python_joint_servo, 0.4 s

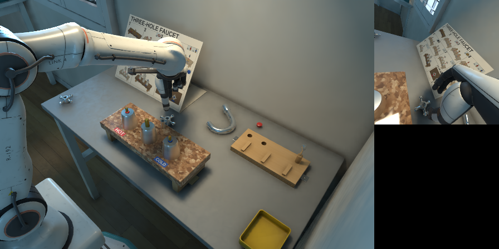R joints 4 14 104 25 52 -85, 640 72 119, -2 -1 -100, 72 69 -2, 53, tips 21 29 177, 34 103 178, 8 103 178, -14 57 94, -30 56 85. Torso joints 392. Base. Camera 86 -519 777, 54 47 -70, 66 -76 -1
arm.servo_j([0.069, 0.239, 1.808, 0.445, 0.904, -1.492])
arm.gripper.move(0.053)
arm.move_thumb(0.021, 0.029, 0.177)
arm.move_index(0.034, 0.103, 0.178)
arm.move_middle(0.008, 0.103, 0.178)
arm.move_ring(-0.014, 0.057, 0.094)
arm.move_little(-0.030, 0.056, 0.085)
torso.move(0.392)
base.move(0.000, 0.000, 0.000)

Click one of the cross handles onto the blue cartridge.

arm.servo_j([0.080, 0.331, 1.845, 0.596, 0.845, -1.712])
arm.gripper.move(0.052)
arm.move_middle(0.009, 0.103, 0.178)
arm.move_ring(-0.014, 0.057, 0.093)
